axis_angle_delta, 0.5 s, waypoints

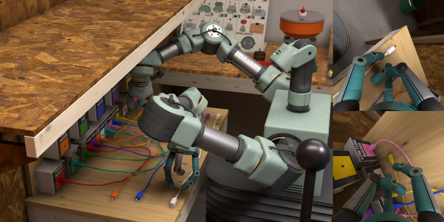R 602 -211 66, 25 -52 -82, -37 73 -58, 28, tips 0 28 102, 17 9 147, -16 9 147. L 322 242 43, 1 59 -81, 1 81 59, 29, tips 0 -28 102, 17 -10 146, -17 -10 146. Base. Camera -33 1433 846, 28 -86 -42, -95 -30 -1

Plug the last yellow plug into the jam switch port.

right position: 0.9 0.3 -2.3; rotation: -0.04 -0.08 -1.00 12.0; thumb: 0.0 0.0 0.0; index: 0.0 0.0 0.0; middle: 0.0 0.0 0.0
left position: 0.0 0.0 0.0; gripper: 2.9; thumb: 0.0 0.0 0.0; index: 0.0 0.0 0.0; middle: 0.0 0.0 0.0
base: 0.0 0.0 0.0
